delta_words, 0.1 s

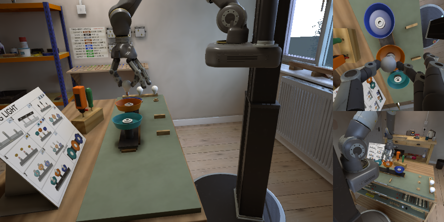R -194 233 1010, 0 100 1, 97 0 -24, 38, tips 0 -32 176, 30 99 175, 0 29 177, -30 95 176. Base. Camera 476, -1 35 94, 100 3 0

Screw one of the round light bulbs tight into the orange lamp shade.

R right 5 down 18 near 20 ccw 8 close 14t500511497i500500500m500482495r500500500 B500500500
